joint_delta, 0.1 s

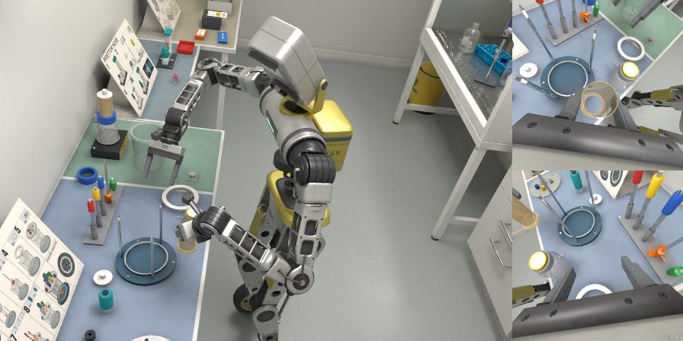R joints 62 58 -81 119 -110 44 1, 430 -113 954, 32 55 -77, 86 -51 0, 83. L joints 7 28 -3 127 -116 96 -36, 373 150 972, 22 -60 -77, -94 -34 0, 50. Torso joints 478. Base. Camera 554 1146 2048, -27 -73 -63, -96 25 12

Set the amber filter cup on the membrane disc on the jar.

R502520514451499490531500 L557512420538541513541495 B500500500
